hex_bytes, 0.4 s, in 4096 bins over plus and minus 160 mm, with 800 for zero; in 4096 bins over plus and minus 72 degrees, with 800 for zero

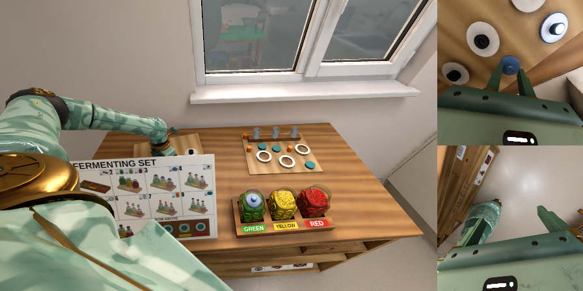R 546 409 -86, 0 100 0, 81 0 -59, 110. L -221 595 472, 1 100 0, 76 -1 -65, 32. Base. Head 36 45. Camera 644, 0 71 71, 100 0 0

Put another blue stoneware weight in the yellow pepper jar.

8008008008008008000008007F9881800800800B45800800800800800
